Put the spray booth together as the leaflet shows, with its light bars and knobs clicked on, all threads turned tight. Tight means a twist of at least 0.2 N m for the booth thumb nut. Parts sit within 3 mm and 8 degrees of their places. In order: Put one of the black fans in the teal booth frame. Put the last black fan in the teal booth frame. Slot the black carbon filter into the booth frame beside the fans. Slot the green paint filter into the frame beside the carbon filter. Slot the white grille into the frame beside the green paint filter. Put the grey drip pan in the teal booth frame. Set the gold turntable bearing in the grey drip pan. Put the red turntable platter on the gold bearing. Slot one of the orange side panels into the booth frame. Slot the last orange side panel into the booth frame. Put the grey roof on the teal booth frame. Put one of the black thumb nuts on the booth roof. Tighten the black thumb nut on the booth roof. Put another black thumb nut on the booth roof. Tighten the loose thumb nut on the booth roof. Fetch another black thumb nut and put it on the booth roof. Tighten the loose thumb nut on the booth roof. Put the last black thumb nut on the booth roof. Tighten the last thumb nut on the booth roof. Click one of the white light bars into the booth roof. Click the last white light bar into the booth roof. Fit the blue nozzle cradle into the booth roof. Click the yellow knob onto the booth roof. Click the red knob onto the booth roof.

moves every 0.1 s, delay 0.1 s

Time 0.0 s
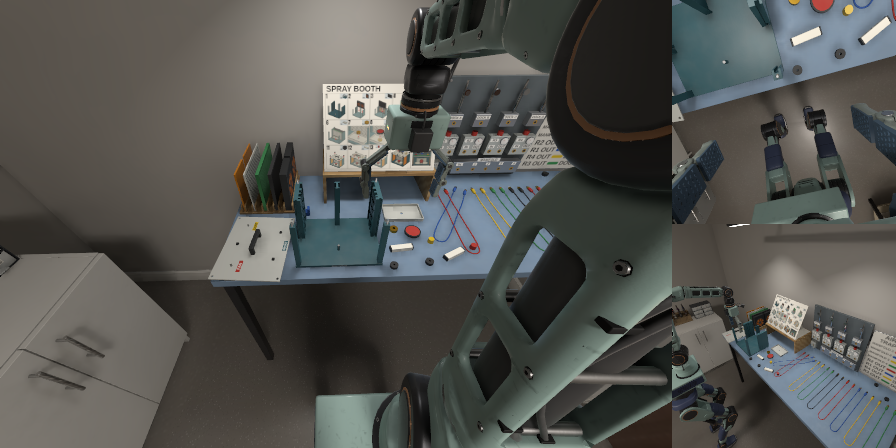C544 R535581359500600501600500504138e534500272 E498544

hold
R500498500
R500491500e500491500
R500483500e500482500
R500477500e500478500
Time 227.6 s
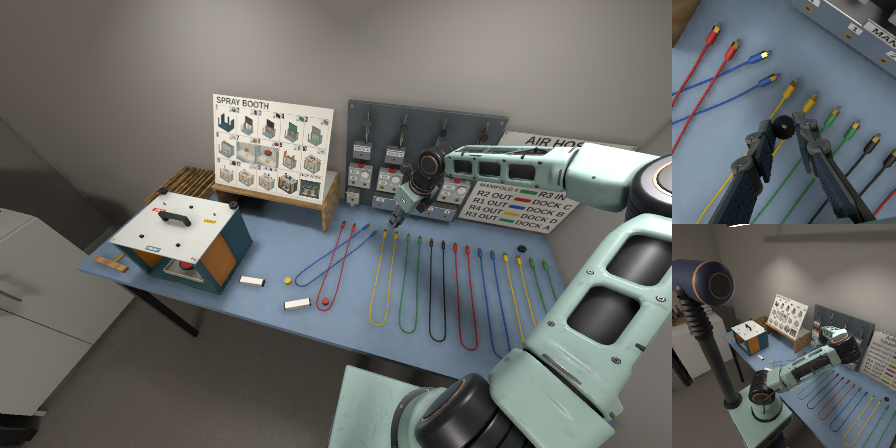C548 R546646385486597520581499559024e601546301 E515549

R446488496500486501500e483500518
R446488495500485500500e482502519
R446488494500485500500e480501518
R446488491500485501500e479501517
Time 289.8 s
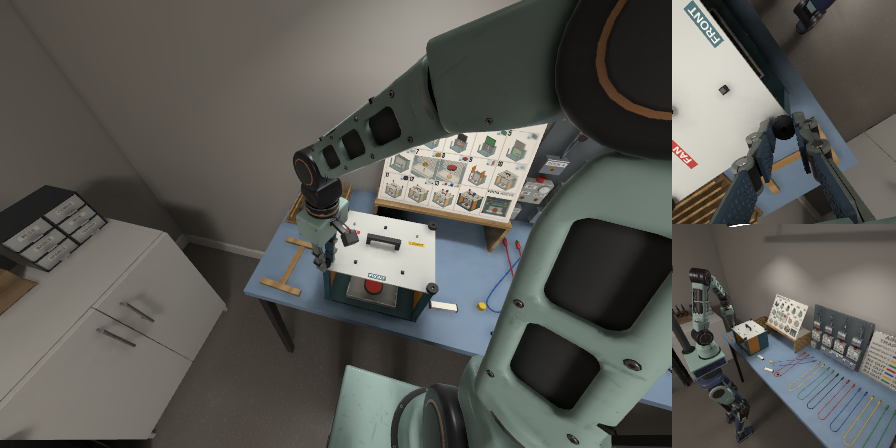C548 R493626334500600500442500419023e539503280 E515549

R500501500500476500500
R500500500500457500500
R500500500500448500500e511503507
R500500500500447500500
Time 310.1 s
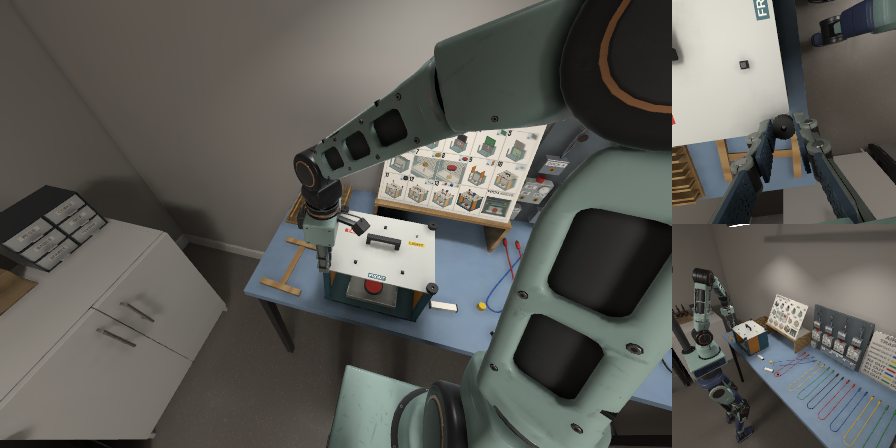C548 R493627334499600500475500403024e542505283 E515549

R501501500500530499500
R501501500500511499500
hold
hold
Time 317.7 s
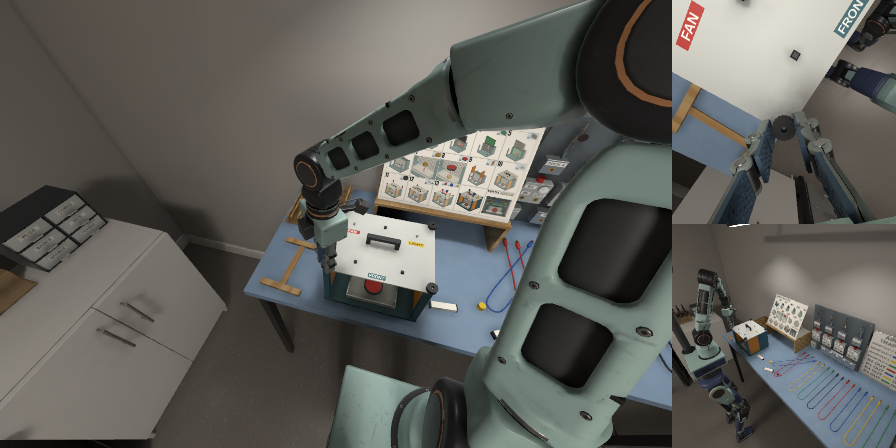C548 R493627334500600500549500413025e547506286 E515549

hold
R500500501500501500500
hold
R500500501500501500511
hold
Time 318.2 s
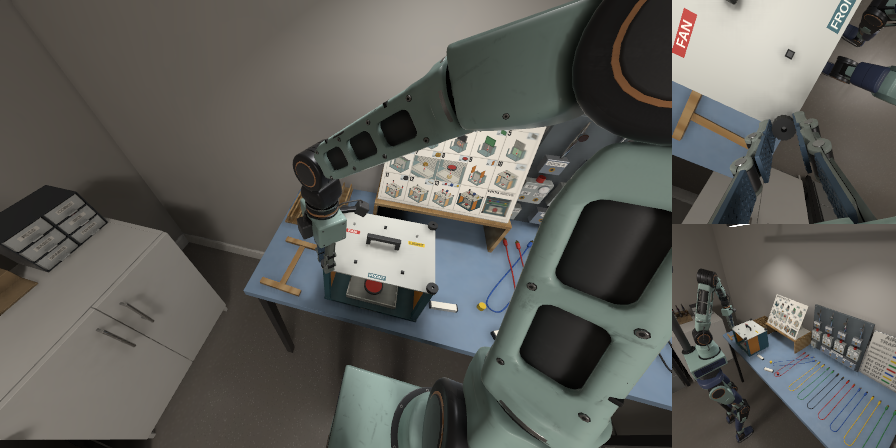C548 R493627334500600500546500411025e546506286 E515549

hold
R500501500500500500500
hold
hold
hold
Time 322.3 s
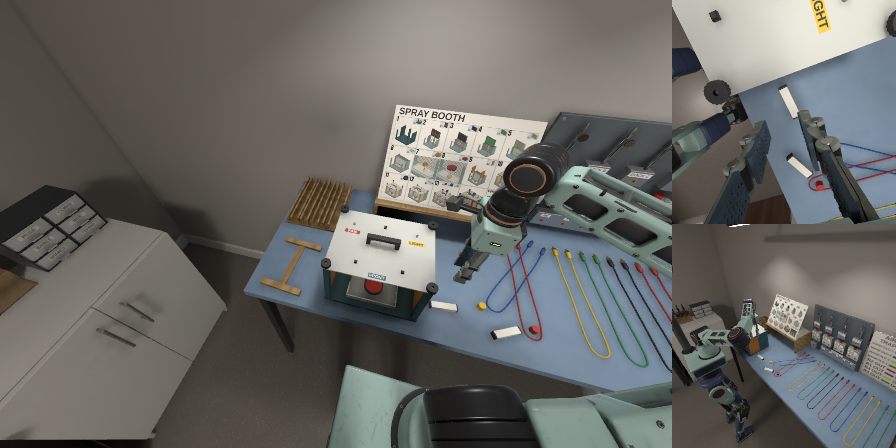C548 R577626327499600500528500596036e627566257 E515549

R510552499500491499500e505531496
R502554500e504529500
R499552500e503527500
R499547500e502523500
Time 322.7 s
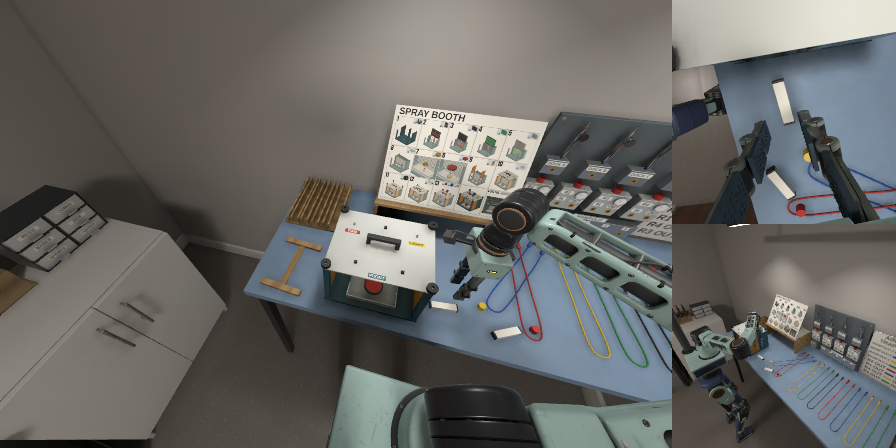C548 R581649326500600499516501599036e630579253 E515549

R499539500e501521501
R499523500
hold
hold
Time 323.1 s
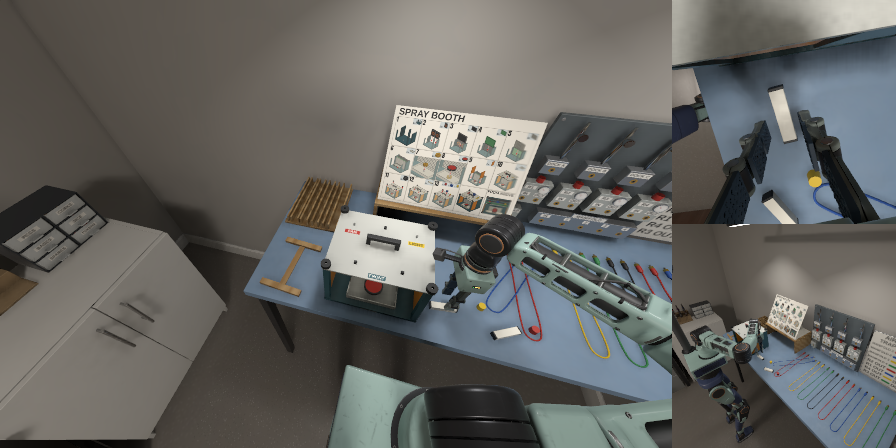C548 R581663326500600500516500599036e630588253 E515549

hold
hold
R501511500
R501522499
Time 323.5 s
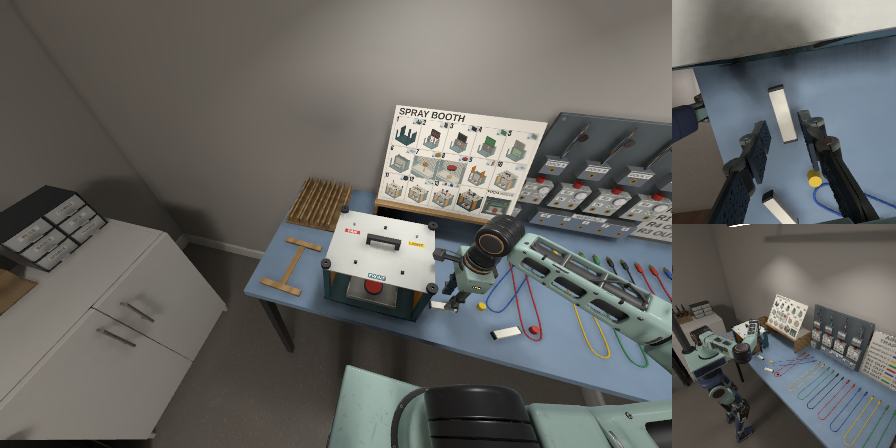C548 R581663326500600500516500599036e630588253 E515549

R501524499e500514498
R501520500e500514498
R500512500
hold
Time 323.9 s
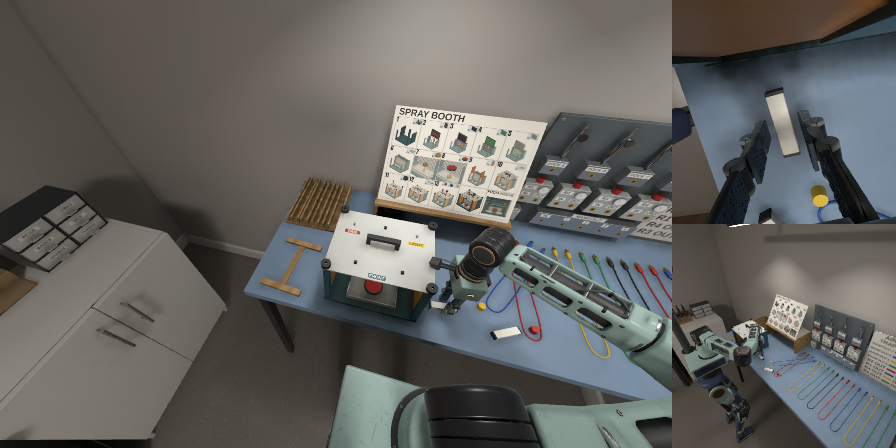C548 R581673326500600500516500599036e630594253 E515549

hold
R500500500
R500500500500500500464
hold
hold
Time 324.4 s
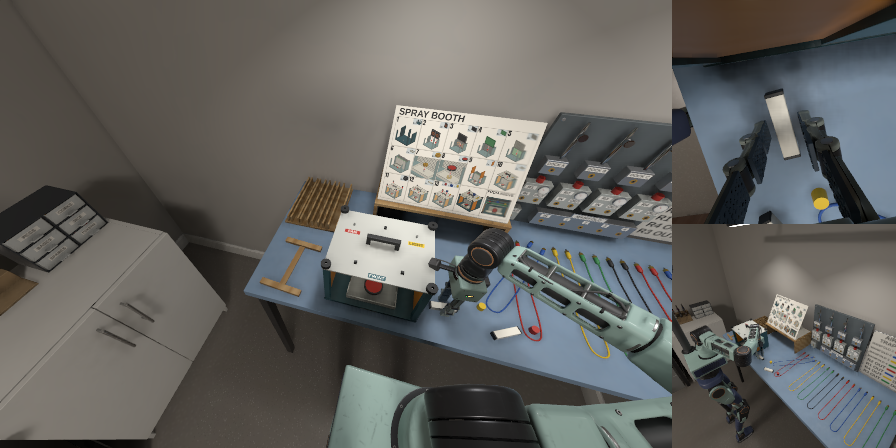C548 R581673326500600500516500599033e630594253 E515549

hold
hold
hold
R500496500
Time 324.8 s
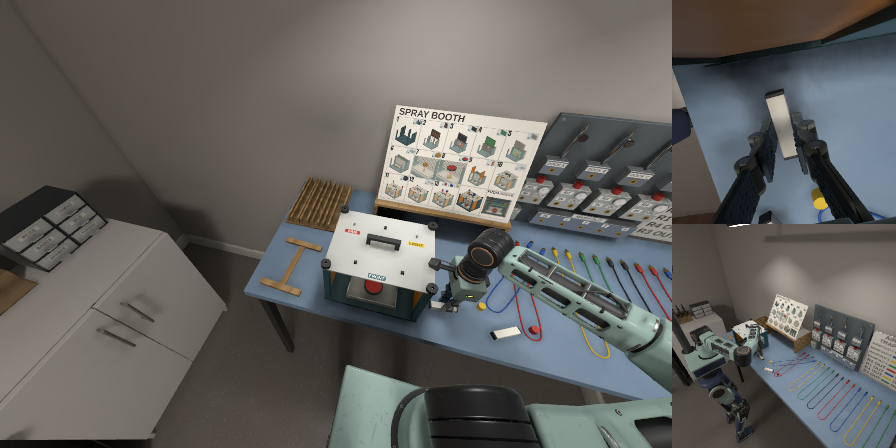C548 R581673326500600500516500599019e630594253 E515549

R500477500
R500456500e501477499
R500445500
R500444500e499470499
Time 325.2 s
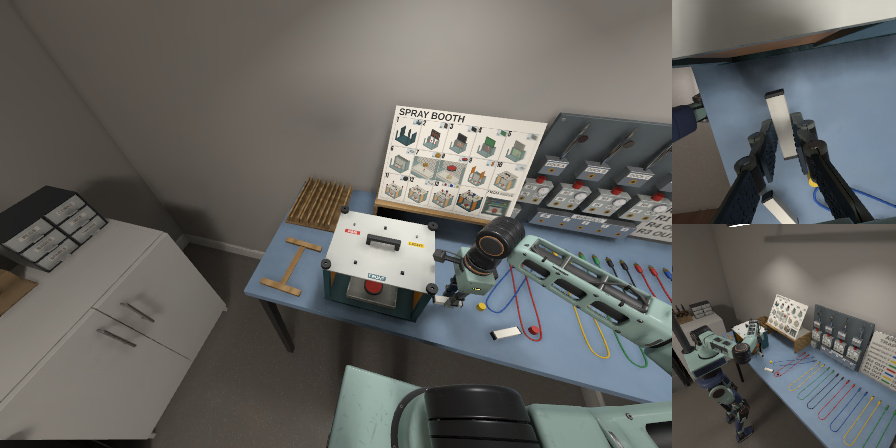C548 R581661326500600500516500599019e630589253 E515549

R500445500e498474500
R500445500e497474501
R498445501e496471503
R493447504e494470509
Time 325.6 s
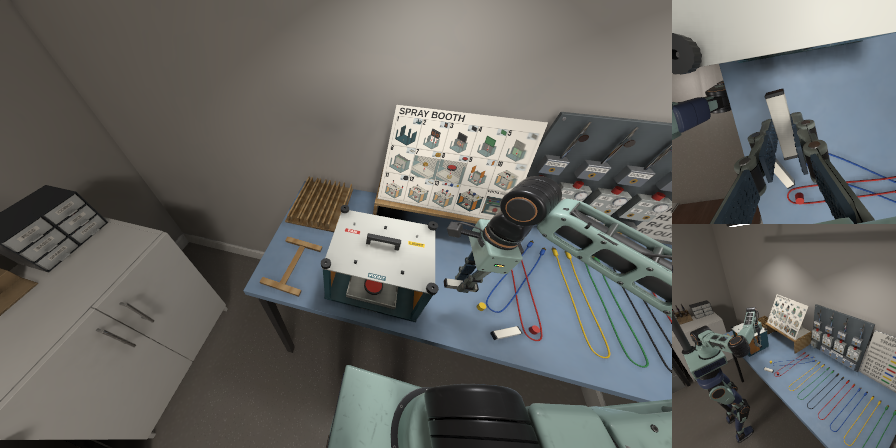C548 R581636326500600501516499599019e629576252 E515549

R481454511499501500500e492470522
R469464517500502500500e489473534
R458477519500502500500e487476540
R451487517500502500500e484479544
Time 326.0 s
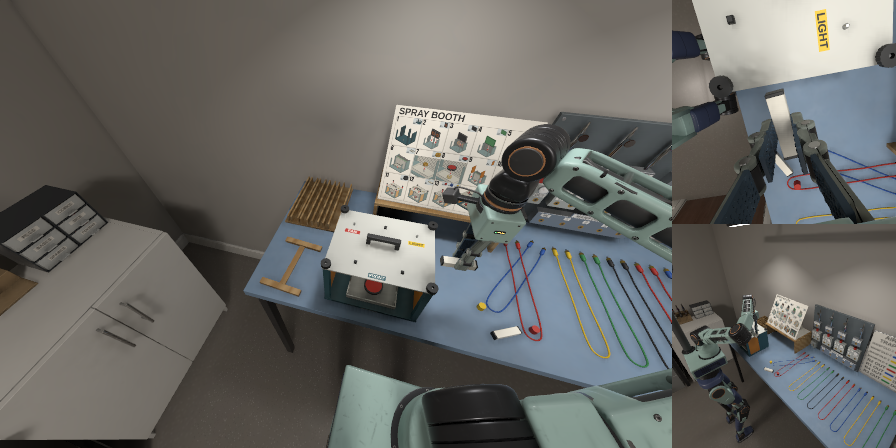C548 R571617331501600500518500598019e626563260 E515549

R448493513500502500500e482482542
R445494508500502501500e479481539
R445493504500502501500e477482537
R445493502500502501500e476483535
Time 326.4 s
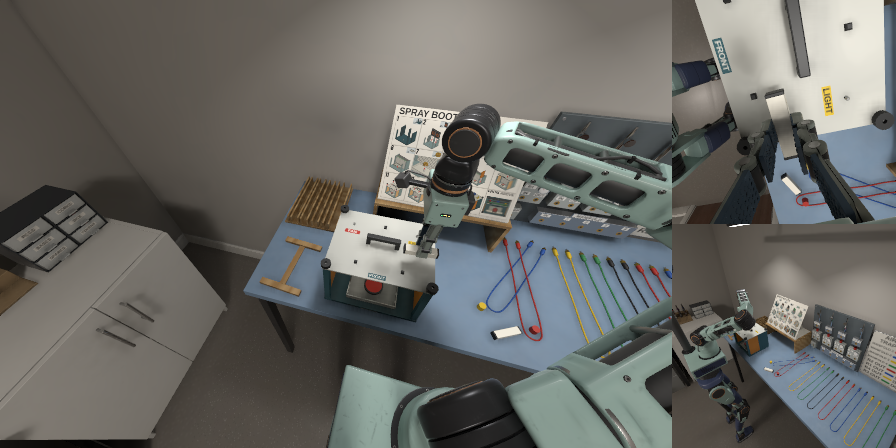C548 R548614336501600500521500598019e617553279 E515549

R445494501500502501500e472483534
R445494501500503501500e468482533
R446497500e467485532
R450504500501502501500e468490530
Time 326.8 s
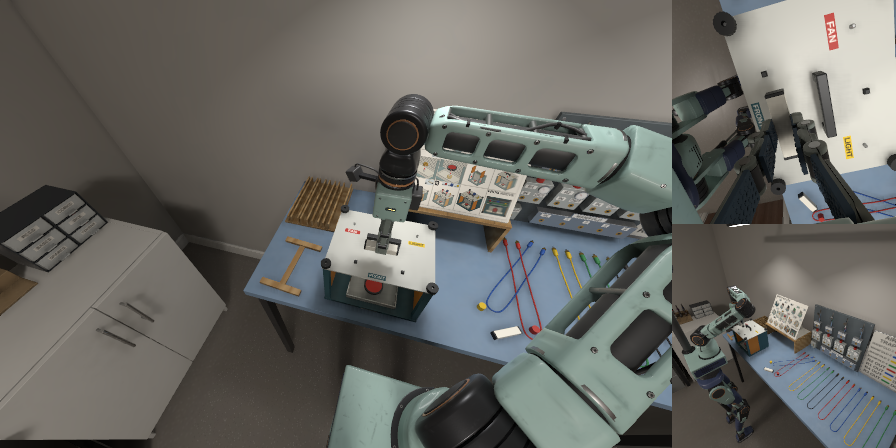C548 R524611336501600500524500597019e604545295 E515549

R468518501
R489529500
R499521500500500502500
R501507500
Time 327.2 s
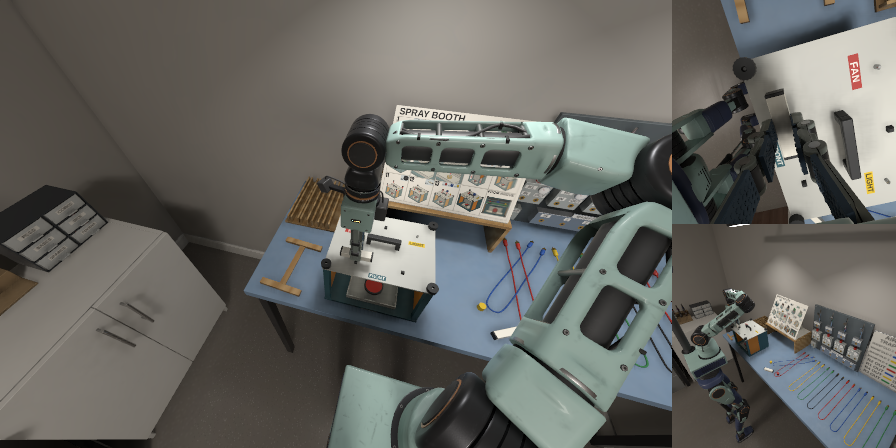C548 R512620336501600500526500597019e594543305 E515549

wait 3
R500500500
R500501500
R500505500
R500509501500499501500
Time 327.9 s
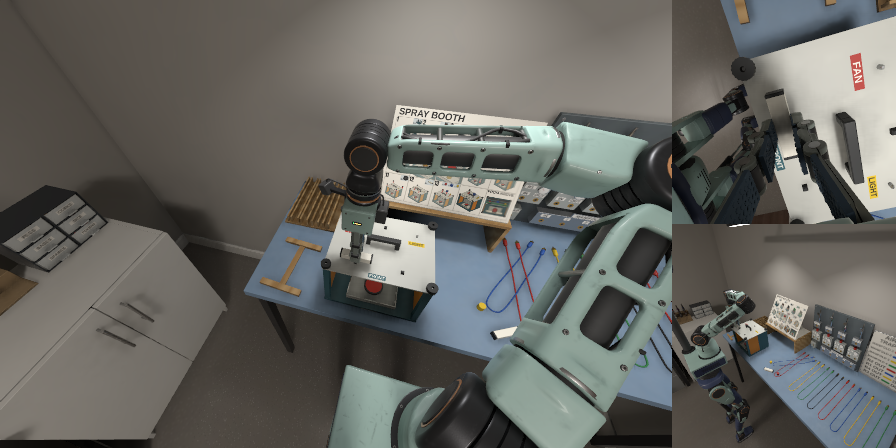C548 R512620336500600500526500597019e595544305 E515549

R500510501
R500508500
R500506500
R500506500
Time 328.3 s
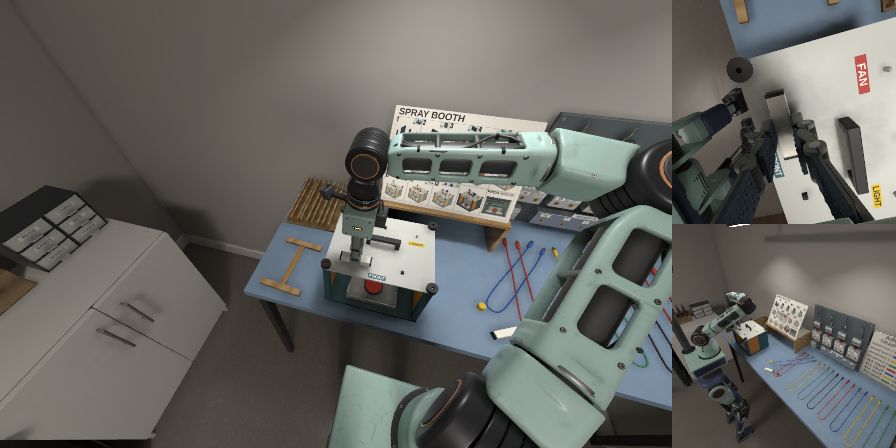C548 R512624336499600500525500597019e595546306 E515549

R500506500e502506502
R500505500
hold
R500503500
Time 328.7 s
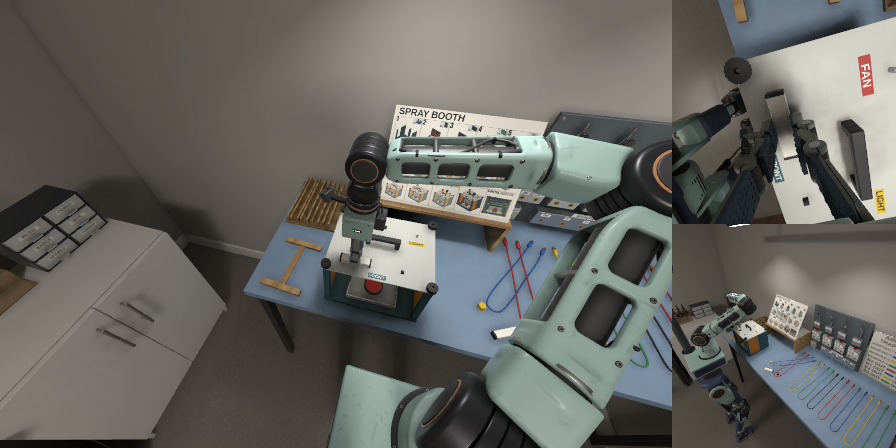C548 R512626336499600500525500597019e595547307 E515549

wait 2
R500505500
R500507500
R500510500
R500512500
hold
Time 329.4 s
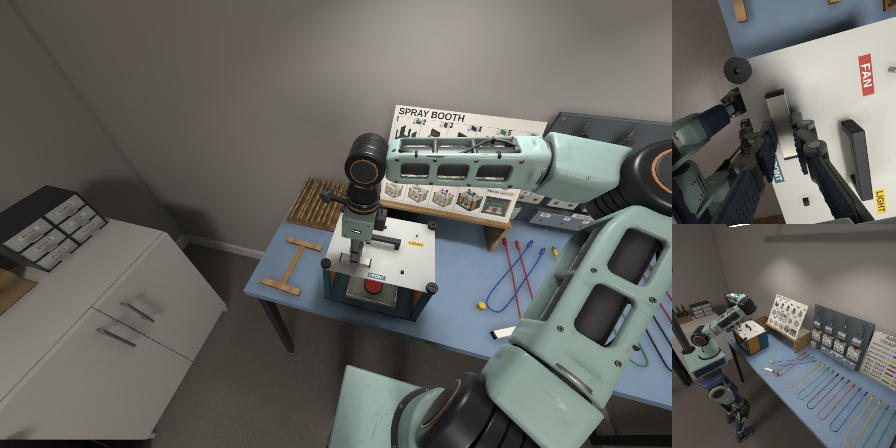C548 R512626337499600501525500597019e595547307 E515549

hold
R500507500
R500503500
R500500500
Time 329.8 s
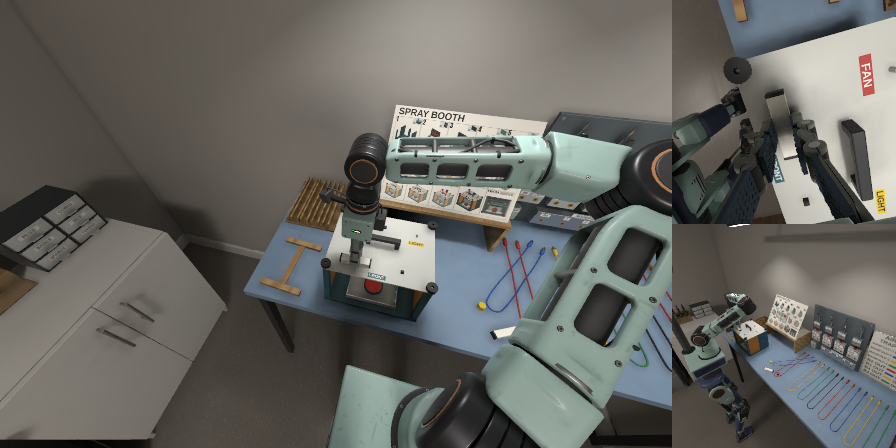C548 R512626336500600500525500597019e595547307 E515549

R500498500
hold
hold
R500497500500500501512
hold
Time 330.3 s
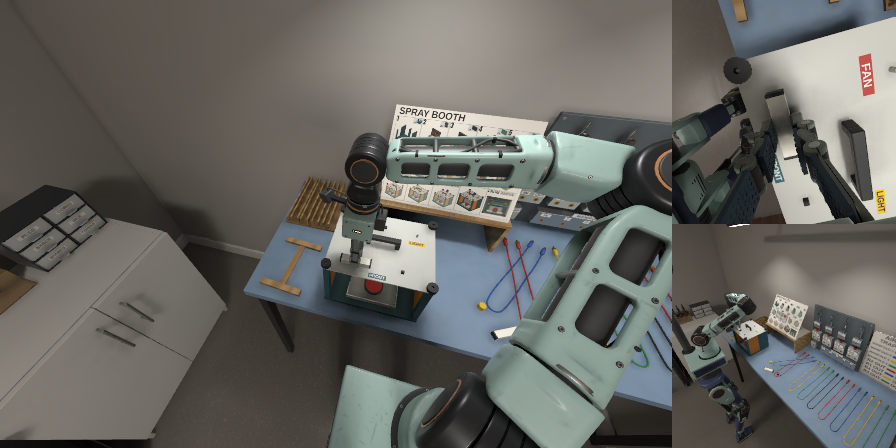C548 R512626336499600500525500597019e595546306 E515549

R500498500
hold
hold
hold
hold
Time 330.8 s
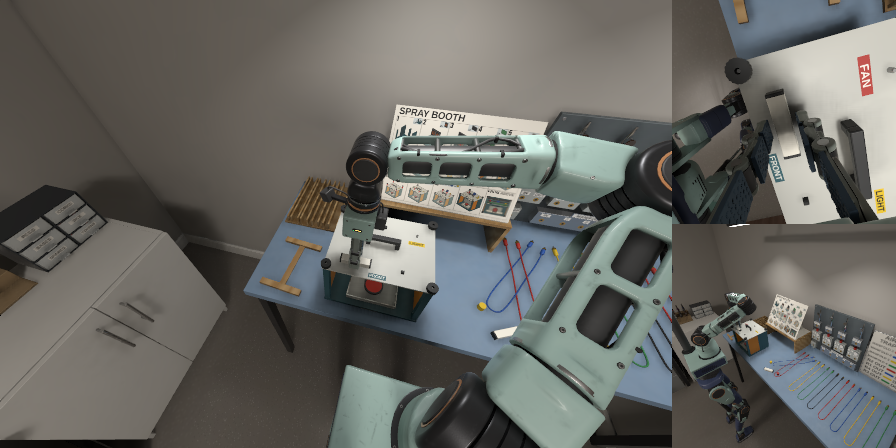C548 R512625336499600500525500597031e596546306 E515549

hold
R511482496500498500505e509497489
R524467492500496500500e519495476
R538474487500495500500e529501467
R547491484500494499500e535510462
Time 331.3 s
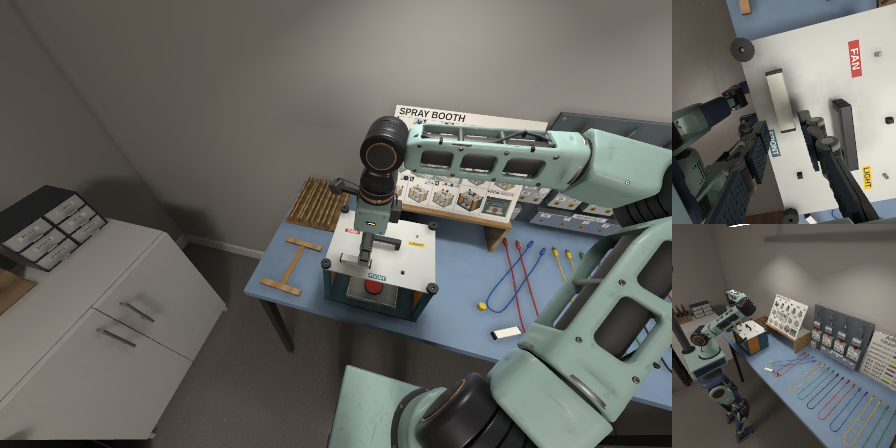C548 R519617334498600501521500598036e600545301 E515549

R551501482500493499500e536517459
R551504481499493499500e535520456
R551505482499494499500e531522454
R551505482499494499500e527524453
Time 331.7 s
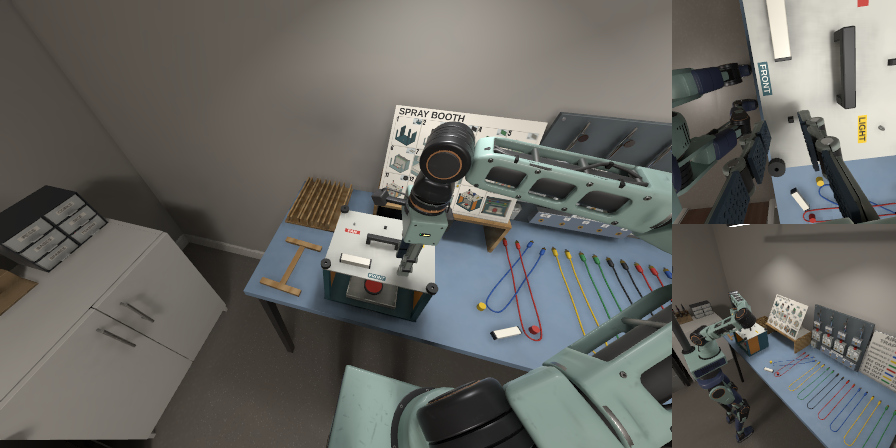C548 R541617326499600501511500599036e615552283 E515549

R551505481499493499500e523524451
R551505480500493499500
R550505480500493499500e510510442
R550505478499493499500e502498438
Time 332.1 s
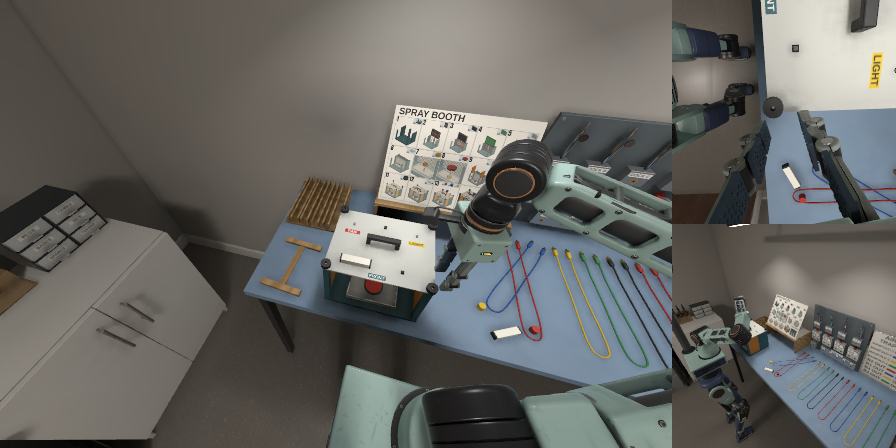C548 R563619318498600501501499600036e626563260 E515549

R548504476499493499500e498499439
R547504474500493499500e493500440
R545505470500493498500e489501441
R542506467500493498500e484500443
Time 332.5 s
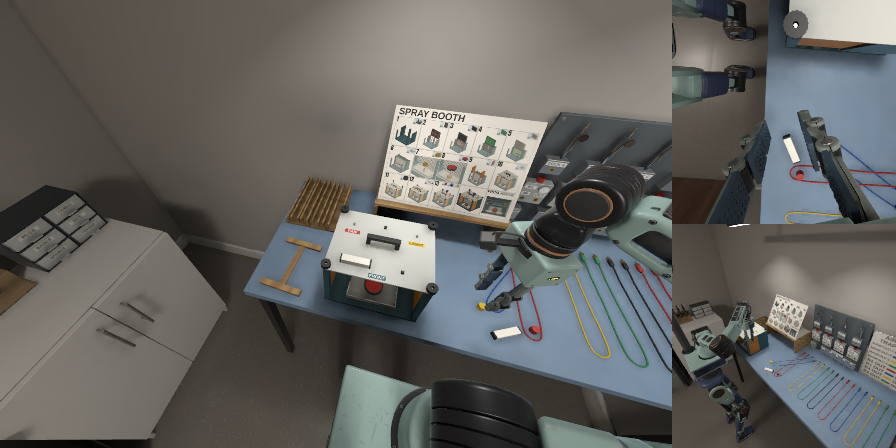C548 R585621307499600500491500600036e626564233 E515549

R538511469500494499500e483504449
R536518474499495499500e488514461
R531530490499497499500e497519482
R527540506e505521499
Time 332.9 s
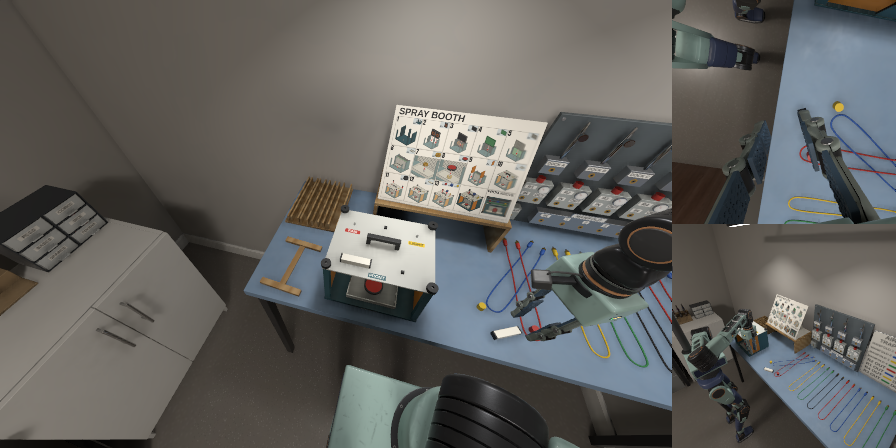C548 R601627295499600500482500598036e619568211 E515549

R524545515500499499500e509524510
R523546518e510524514
R522545517e509524515
R521542517e508523516
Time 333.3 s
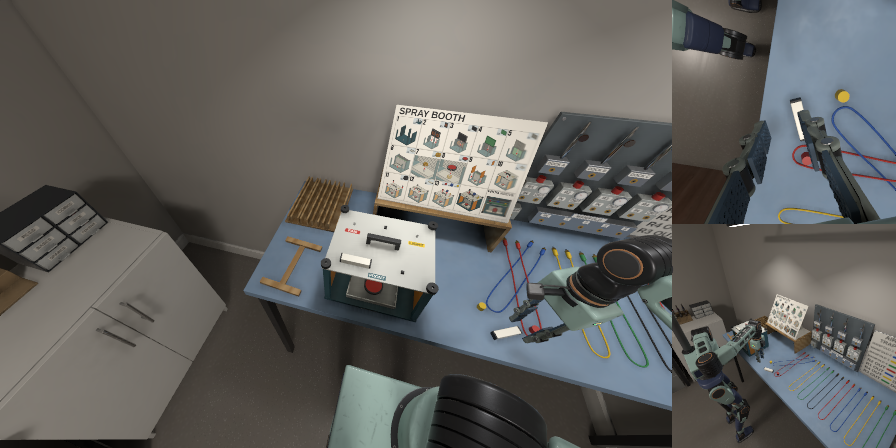C548 R612647301499600500481500598036e622578213 E515549

R518539516e506520514
R516533513e505518512
R509519508e503511507
R503506504
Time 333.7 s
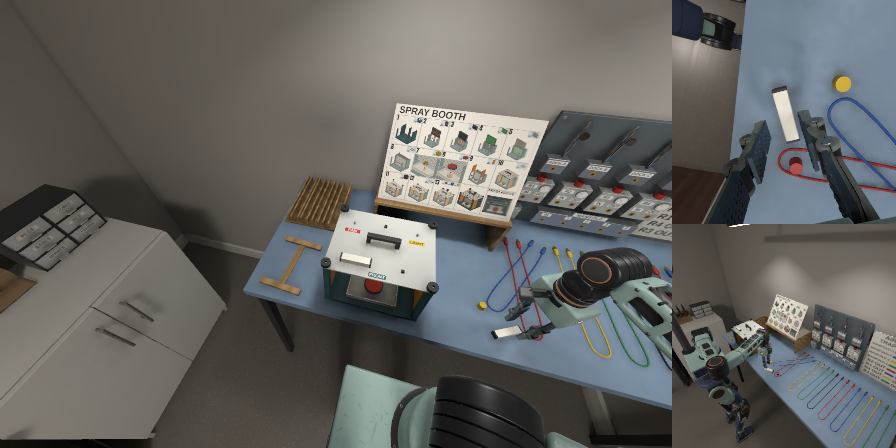C549 R620662306499600500481500598036e625588218 E515549

hold
hold
R500500500
hold
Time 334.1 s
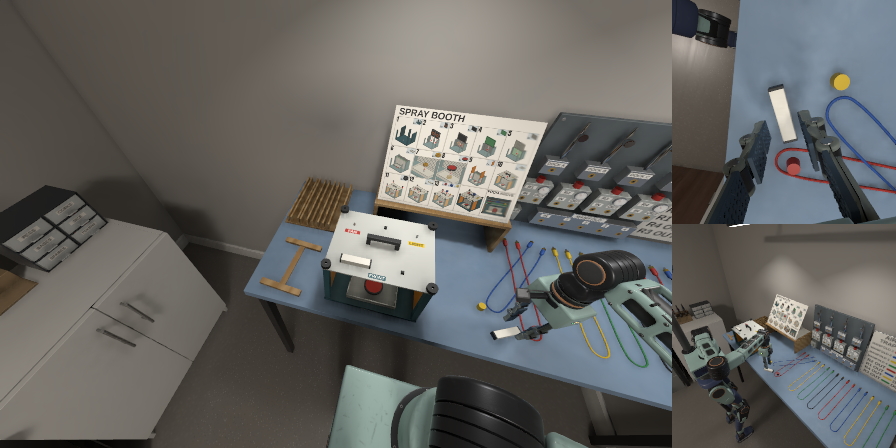C548 R620663307500600500481500598036e625588219 E515549

R500502500
R501511501
R501521501500501500500
R501524500e500514502
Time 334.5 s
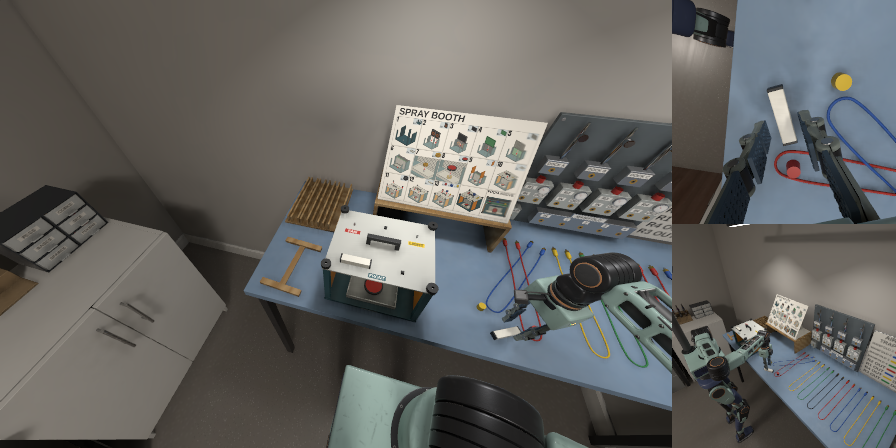C548 R620666307500600500481500598036e625589219 E515549

R500520500e500513502
R500512500e499508500
hold
hold
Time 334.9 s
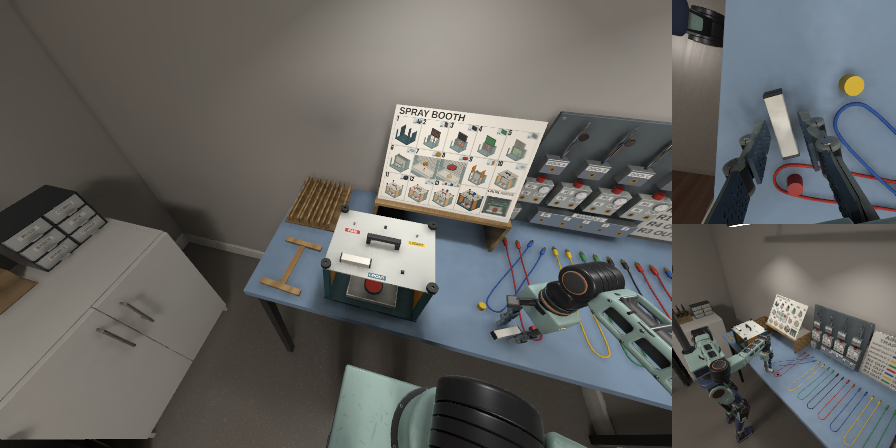C548 R620674307500600500482500598036e625595219 E515549

hold
R500499500500500500464
hold
R500500500
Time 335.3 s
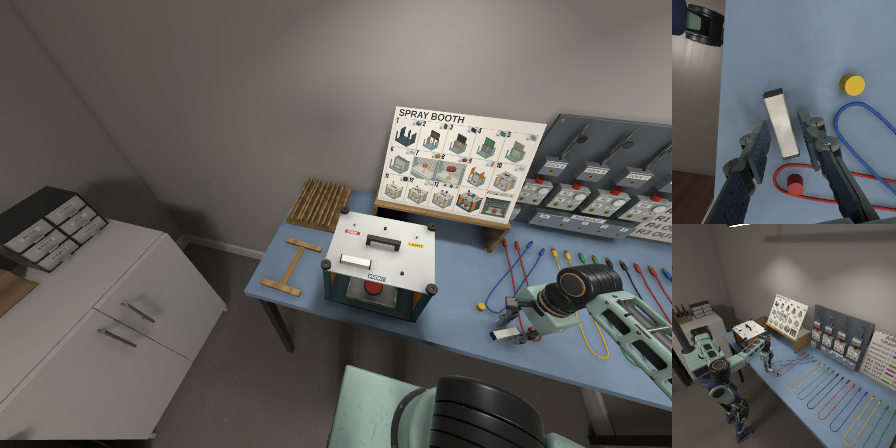C548 R620674307500600500482500598033e625595219 E515549

hold
hold
hold
R499497499
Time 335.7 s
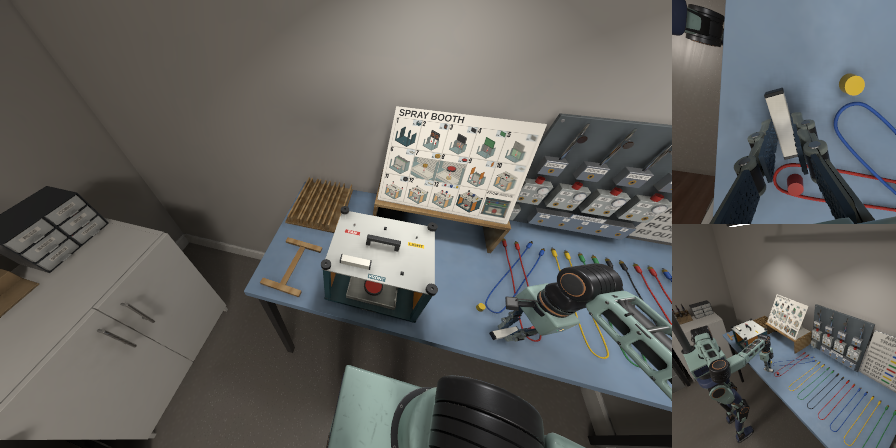C548 R620674307500600500482500598019e625595219 E515549

R492479494
R485458489e497478489
R481450486
R481449486e495475489
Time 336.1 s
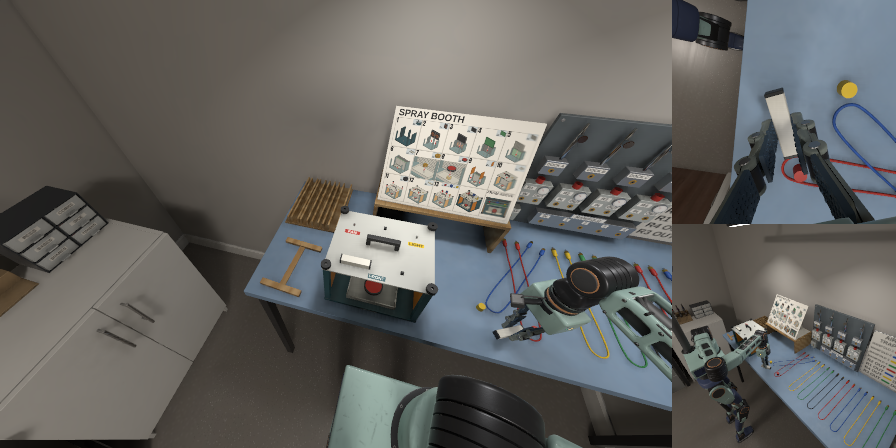C548 R616661304501600501482499598019e625589217 E515549

R482450486e494475490
R481449486e493474491
R480449486e492474492
R480449488e492472494
